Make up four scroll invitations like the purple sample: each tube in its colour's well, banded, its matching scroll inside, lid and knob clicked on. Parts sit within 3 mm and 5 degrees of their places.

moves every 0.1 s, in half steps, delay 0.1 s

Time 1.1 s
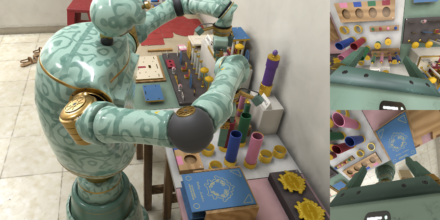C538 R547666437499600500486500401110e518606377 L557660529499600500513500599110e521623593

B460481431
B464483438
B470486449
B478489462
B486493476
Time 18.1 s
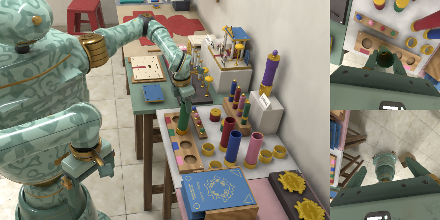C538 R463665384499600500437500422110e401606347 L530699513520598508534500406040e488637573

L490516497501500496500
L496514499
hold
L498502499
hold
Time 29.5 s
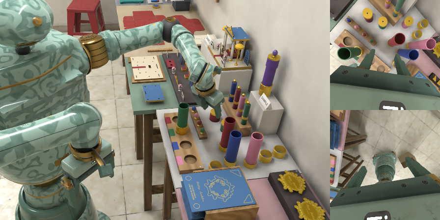C538 R463666384499600500437500422110e401607347 L555686491528593525565501424055e512630546

L577504436490500508500
L569506442490500508500
L553516456492500506500
L534526472495502503500
L518524488
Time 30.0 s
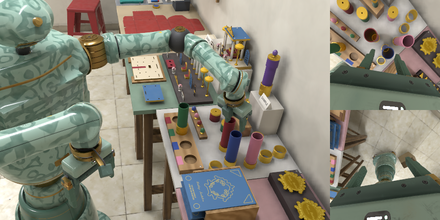C538 R463666384499600500437500422110e401607347 L572689476520596518565501424055e520630527

L505514497498500499500
L499506502
hold
L500500500
hold
hold
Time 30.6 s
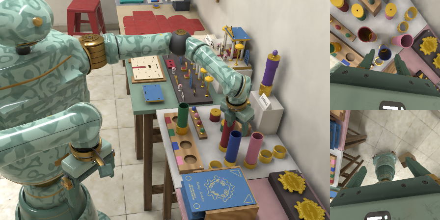C538 R463666384499600500437500422110e401607347 L574692475520597517565500424055e521632524

hold
L500514500
L502528501
L502538501500502500500
L502540501
L500538500
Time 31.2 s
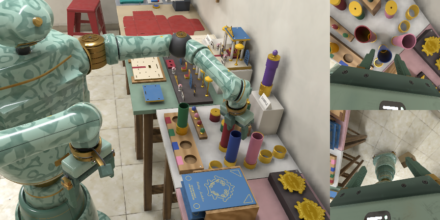C538 R463666384499600500437500422110e401607347 L574697475520597517564500423055e521634524

L498532499
L498520501
L499510502
hold
hold
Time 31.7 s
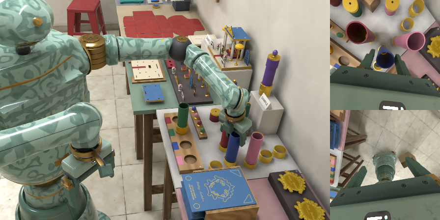C538 R463666384499600500437500422110e401607347 L574704475520597517564500423055e521638523

L498498499500500500480
hold
hold
hold
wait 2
L495476503498500499500
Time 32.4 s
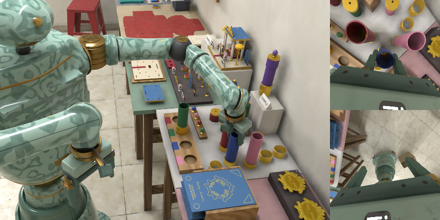C538 R463666384499600500437500422110e401607347 L574704475520597517564500423041e521638523

L488454505498500501500
L471448515497500503500
L449458528496500507500
L427472541494500509500
L408484550494500509500e468488582
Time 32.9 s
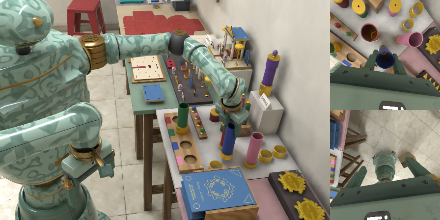C538 R463666384499600501437500422110e401607347 L568695478518597514564499423041e519634531

L399488554493498511500
L399490554493498511500
L406492550495500511500
L418496542495500511500
L438508531495500509500
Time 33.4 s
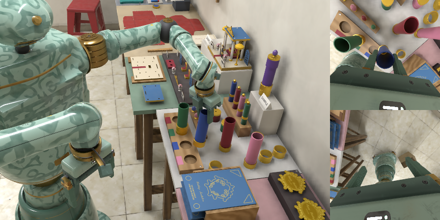C538 R463666384499600501437500422110e401606347 L544692491511599508564499423041e509633552

L459522522
L478522511
L493516504499500502500
hold
hold
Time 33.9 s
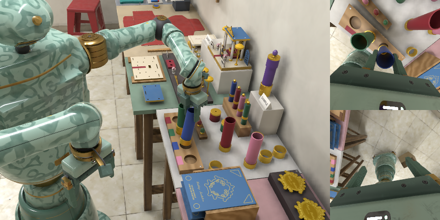C538 R463666384499600500437500422110e401606347 L534695496507600506564500423041e504634559

hold
hold
hold
L500510500
L504518501
L507514504
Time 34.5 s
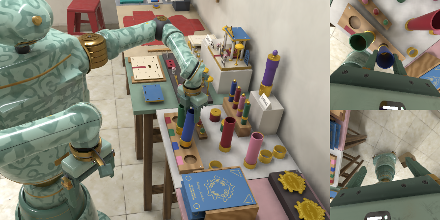C538 R463666384499600500437500422110e401606347 L535697496507600506564500423041e504634559

L507504506502500499500
L496500499506500493500
L486500490512500487500
L481502485515500481500
L479506484515500483500
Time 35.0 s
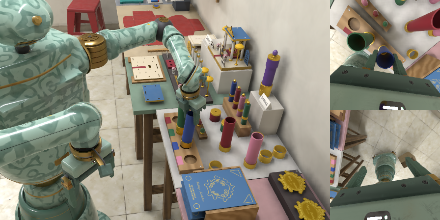C538 R463666384499600500437500422110e401606347 L534699495513598511564500423041e505635557

L484512490509500490500
L493514496
L498512499
L498508499
hold
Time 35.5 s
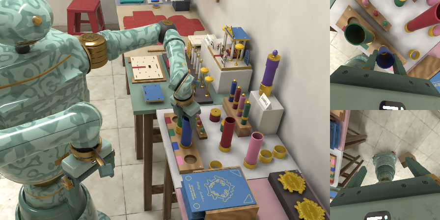C538 R463666384499600500437500422110e401606347 L532702493520597517564500423041e508636553

hold
hold
L498500499500500500515
hold
hold
hold
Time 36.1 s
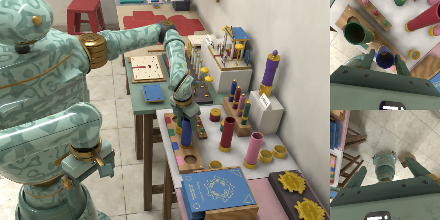C538 R463666384499600500437500422110e401606347 L532702493520596517564501423056e508636553

L499486502500502500500
L499464502
L502442499501506496500
L508426492505512491500
L517432482505516489500
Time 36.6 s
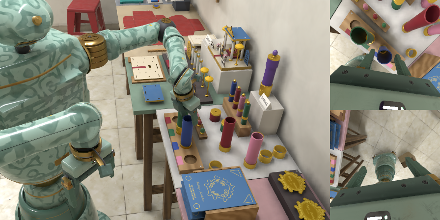C538 R463666384499600500437500422110e401606347 L532694493522596517561500421056e507634554

L529450470505516489500e520478472
L538478458506516487500e525484459
L545504448506518487500
L548532443507520488503
L549556441507522483500
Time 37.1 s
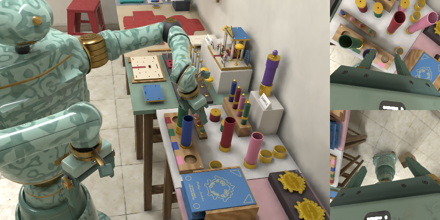C538 R463665384499600500437500422110e401606347 L541687483535592517548498412056e513631546

L548574443507524481500
L540584451507526483500
L536588458505526483500
L534592457505526481500
L531584463505524483500
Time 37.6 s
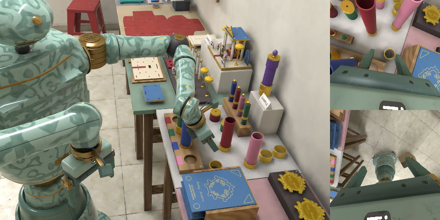C538 R463666384499600500437500422110e401606347 L553707470551585514529499404059e519639532

L522568471503518488500
L513548483502512492500
L504528493
L498514499
L498506501
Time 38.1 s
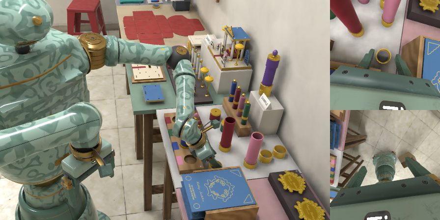C538 R463666384499600500437500422110e401606347 L558720464559580511517500402059e520647524

hold
hold
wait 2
L501514502
L503530503
L503538503
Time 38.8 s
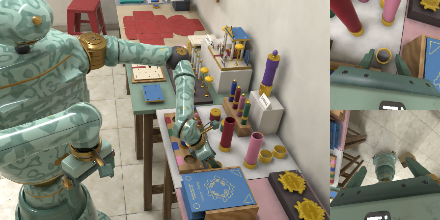C538 R463666384499600500437500422110e401606347 L558722465559580510517500402059e520648524

L500536500
L498524499
L498510499
hold
L499500502
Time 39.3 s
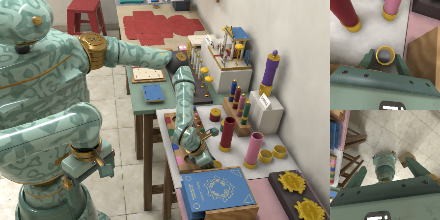C538 R463666384499600500437500422110e401606347 L558729465559580511517500402059e519652522

L499500502500500500481
Le501494496
hold
hold
hold
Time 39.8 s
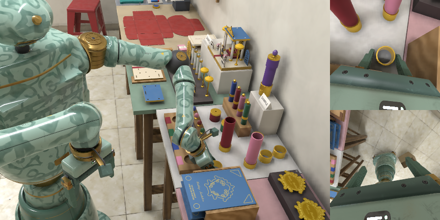C538 R463666384499600500437500422110e401606347 L558730465559580511517500402059e519651522

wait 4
L500498500
hold
hold
L495474505
L491446510499498502500
L482422522498494508500
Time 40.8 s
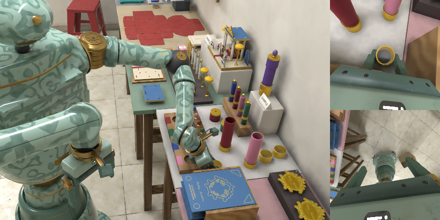C538 R463666384499600500437500422110e401606347 L558728465559580510517500401047e519650523

L472406534497492512500
L466398541496490514500
L466398541498490514500
L467400539498490514500
L464402542498490514500
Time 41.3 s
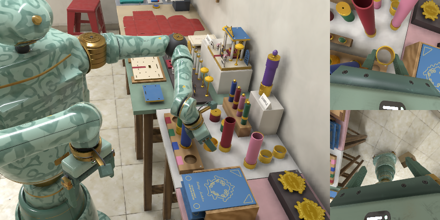C538 R463666384499600501437500422110e401606347 L551704473551585511523499403047e517639536

L455418552498490514500
L448434563498492514500
L448450565499492512500
L452466557499492510500
L461494545500494508500
